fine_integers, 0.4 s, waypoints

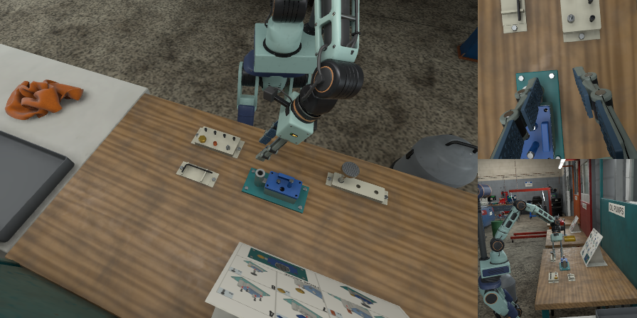R 513 -78 135, -9 -37 -92, -99 17 3, 46. Base. Camera 888 -139 681, -52 -1 -85, -4 100 1
51317,-7751,13455,18129,-21372,3286,4574,0,0,0

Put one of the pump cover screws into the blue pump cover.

44374,-14462,13051,21252,-22080,862,3343,-3,0,1
